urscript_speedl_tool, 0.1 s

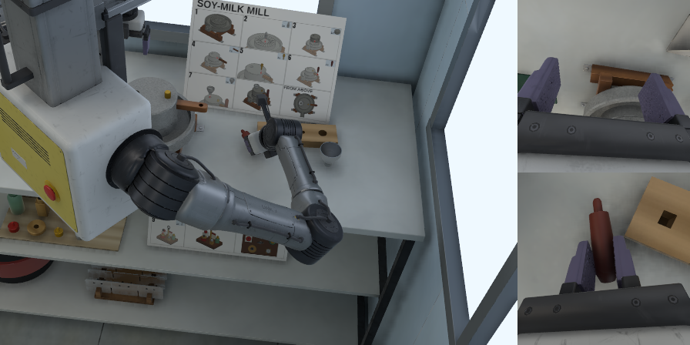R 103 1354 1301, -34 78 53, 84 0 54, 24. L -255 1224 1513, 0 100 0, 100 0 -8, 94. Base. Camera 2197, 6 75 66, 100 -8 0

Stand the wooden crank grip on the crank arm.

speedl(in_tool([0.154, -0.065, -0.157, 0.46, -0.74, -0.65]), a=5) # right
rq_move(255) # right
speedl(in_tool([0.000, 0.000, 0.000, 0.00, 0.00, 0.00]), a=5) # left
rq_move(0) # left
set_base([0.000, 0.000, 0.00])
